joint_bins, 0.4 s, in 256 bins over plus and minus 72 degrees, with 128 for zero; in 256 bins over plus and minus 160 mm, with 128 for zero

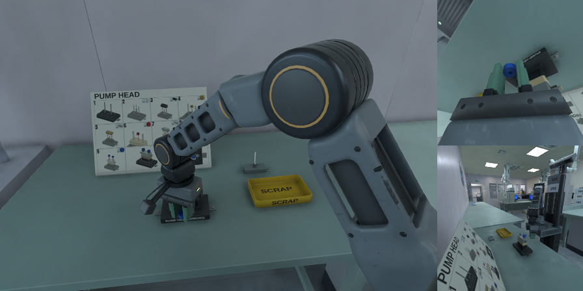R joints -45 29 100 0 50 71, 393 331 84, 0 1 -100, 44 90 1, 24. Torso joints 456. Base. Camera -86 253 544, 87 -3 -49, -5 -100 -2

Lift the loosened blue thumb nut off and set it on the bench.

127 132 130 127 122 210 0 128 128 128 128
